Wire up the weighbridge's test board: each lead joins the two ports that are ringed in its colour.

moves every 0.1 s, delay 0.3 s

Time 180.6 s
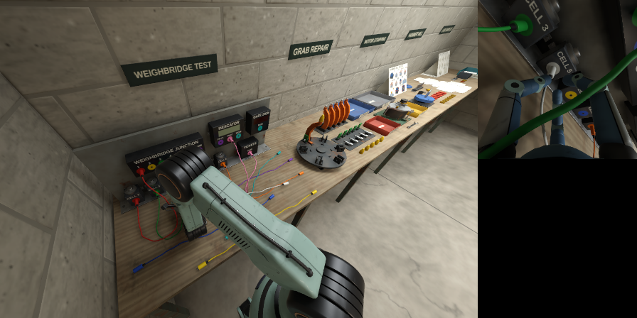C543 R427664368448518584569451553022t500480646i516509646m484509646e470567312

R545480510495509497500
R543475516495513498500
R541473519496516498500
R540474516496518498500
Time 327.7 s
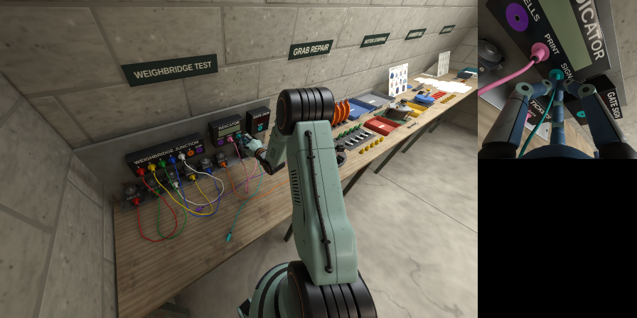C543 R504626423448509585571450549001t500491646i503502645m490508648e536541334

Ri498498498m509493495
Rt500506497
Rt500502498i501501500m505495496
Rt500496499i508505502m499499498
Rt500491500i512507503m494502499
Rt500491500i511507502m493502499
hold
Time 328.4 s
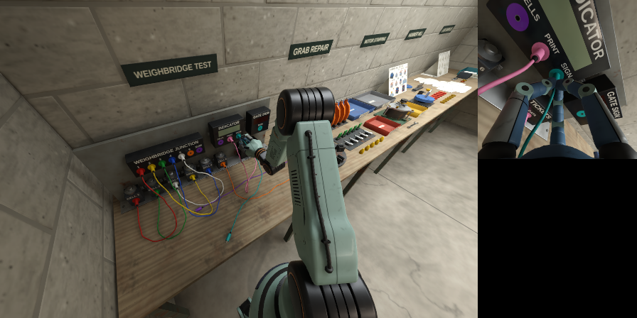C543 R504626423448509585571450549001t500490647i504502644m490507648e536541334

Rt500498500m497501500
hold
R500499499i501500500
R502494496
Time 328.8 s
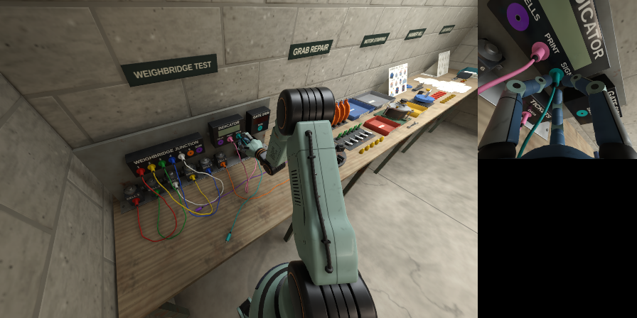C543 R504626423448509585571450549020t500481647i515509647m484509646e536541334

R505489492
R510487484498500499500
R515488476496500498500
R520489468494500496500
R524492462493499495500
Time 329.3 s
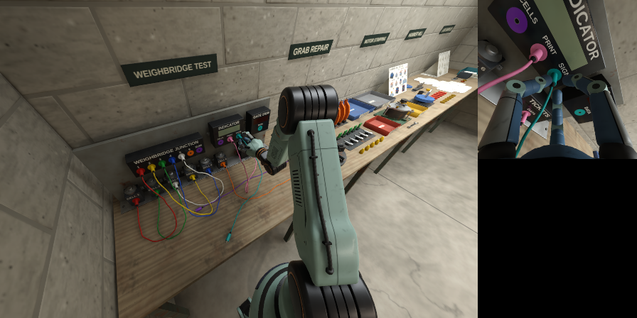C543 R506623420448510585571450550021t500481647i516509647m484509646e537536330

R523495459493495495500
R520498460493490495500
R516500464493486495500
R511502469494483495500
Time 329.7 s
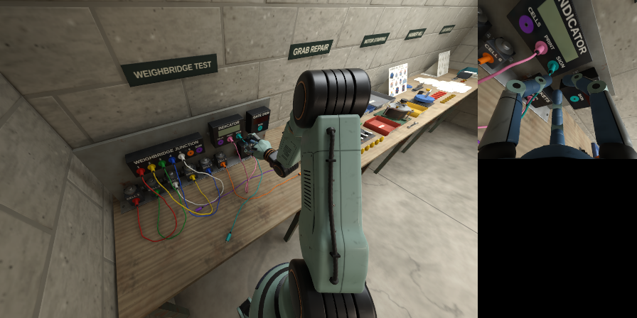C543 R514620408448519583569451554021t500481647i516509647m484509646e541528321

R507504472495482496500
R504505474496481496500
R501506475497481496500
R499507476497481496500
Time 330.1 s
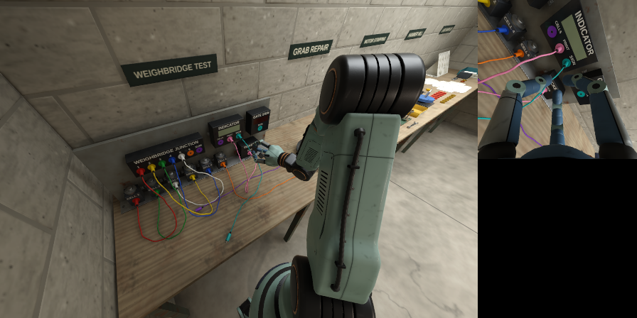C543 R520620392436530570554452569021t500481647i516509647m484509646e548522313

R496508477498481496500
R493509478498481497500
R490509481498481497500
R487510482499481497500
